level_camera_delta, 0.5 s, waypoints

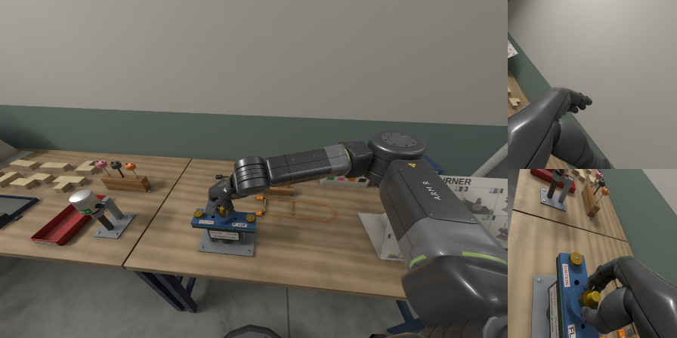R -93 435 328, 0 100 0, -76 0 65, 21, tips 14 29 124, 24 65 125, 7 65 125, -10 42 56, -22 41 51. L -264 -19 187, 50 8 86, 84 19 -50, 96, tips 15 12 123, 21 -106 124, 4 -106 125, -13 -107 122, -28 -104 102. Base. Head -15 38. Camera 1428, 0 63 78, 100 -1 0

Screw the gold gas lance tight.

R498501499500615500485t504517495i498492498m500492497r500500501l500500500 L500500499 B500500500
